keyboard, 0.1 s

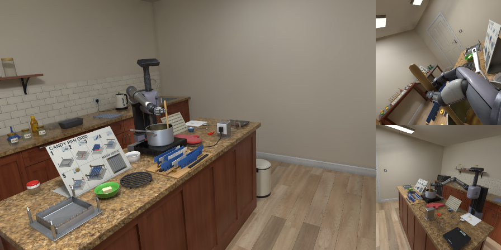R -192 362 1811, 91 5 -41, -41 3 -91, 10, tips 15 24 105, 21 46 105, 8 46 104, -9 37 46. Base. Camera 657, -2 26 97, 100 8 0

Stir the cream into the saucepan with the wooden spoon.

> a14 w14 x10
